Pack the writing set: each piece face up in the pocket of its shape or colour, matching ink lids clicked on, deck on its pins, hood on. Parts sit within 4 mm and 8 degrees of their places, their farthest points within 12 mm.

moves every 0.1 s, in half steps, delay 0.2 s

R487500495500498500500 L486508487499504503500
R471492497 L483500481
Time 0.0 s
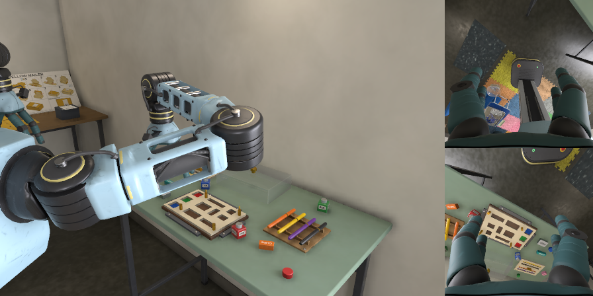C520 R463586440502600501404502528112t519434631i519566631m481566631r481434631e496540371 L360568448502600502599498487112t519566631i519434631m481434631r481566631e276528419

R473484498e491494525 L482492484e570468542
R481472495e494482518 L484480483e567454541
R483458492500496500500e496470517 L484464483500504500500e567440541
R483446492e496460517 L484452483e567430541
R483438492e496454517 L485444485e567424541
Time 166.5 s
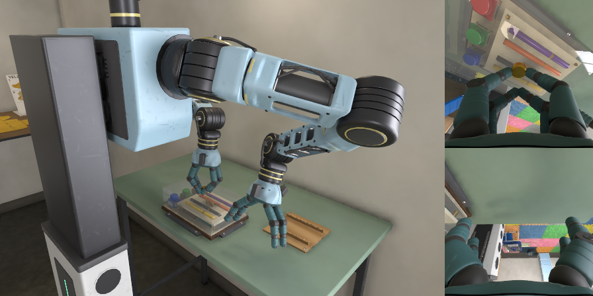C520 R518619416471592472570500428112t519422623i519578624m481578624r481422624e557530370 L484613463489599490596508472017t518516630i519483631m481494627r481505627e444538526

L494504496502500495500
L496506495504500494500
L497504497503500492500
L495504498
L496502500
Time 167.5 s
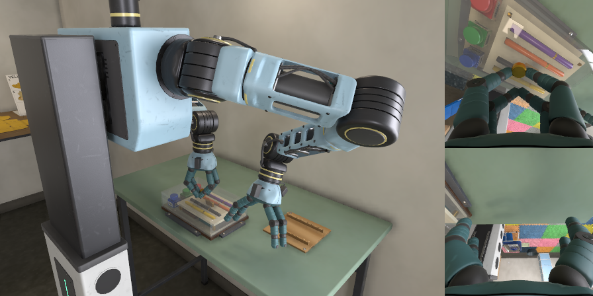C520 R518619416471592472570500428112t519422623i519578624m481578624r481422624e557530370 L483615462495600492596503472017t518516630i519483631m481494627r481505627e443539526

Lt500496499i500507498m500503499r500497499
Lt500501500i500499500m500499500r500501500
L498494501t500503500i500497500m500497500r500503500
L498476501t500504500i500495500m500495500r500505500
L498454501t500513500i500488499m500483502r500518502
L497430499t500510500i500490500m500482503r500518503
L497418499t500506500i500494500m500485503r500516502
L496422500r500509501
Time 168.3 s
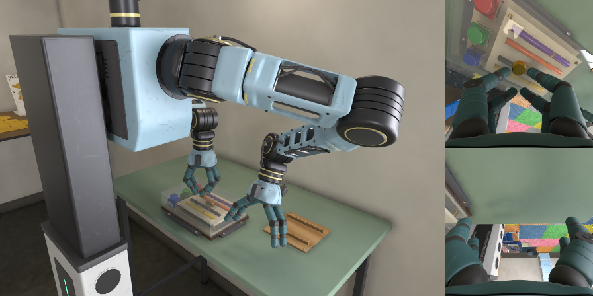C520 R518619416471592472570500428112t519422623i519578624m481578624r481422624e557530370 L483611462495600492596503472035t518526631i519475631m481484629r481516629e443536528

L496436502m500495501r500505501
L497460499
hold
L497494499r500501500
hold
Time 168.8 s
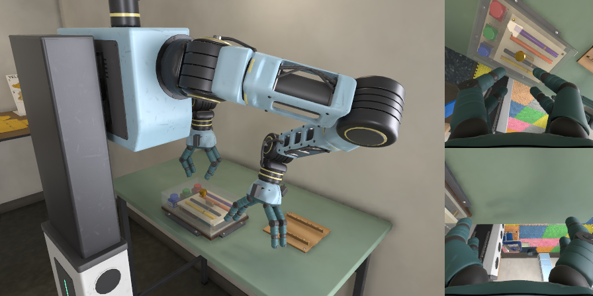C520 R518619416471592472570500428112t519422623i519578624m481578624r481422624e557530370 L483597463495600492596503472042t518529631i519471631m481472631r481528631e443531529

hold
hold
hold
L498500501
hold
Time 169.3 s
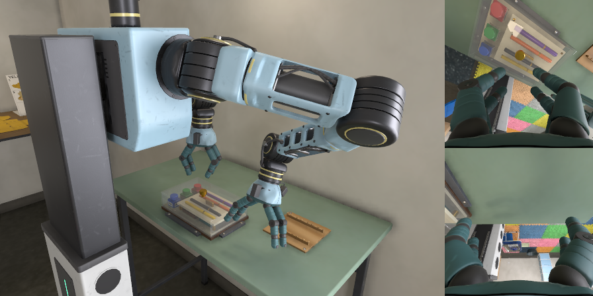C520 R518619416471592472570500428112t519422623i519578624m481578624r481422624e557530370 L483597462495600492596503472042t518529631i519471631m481471631r481529631e443530529

hold
hold
hold
hold
hold
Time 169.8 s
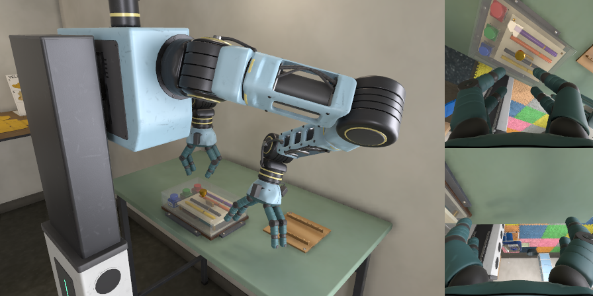C520 R518619416471592472570500428112t519422623i519578624m481578624r481422624e557530370 L483597463495600492596503472042t518529631i519471631m481471631r481529631e443530529

done
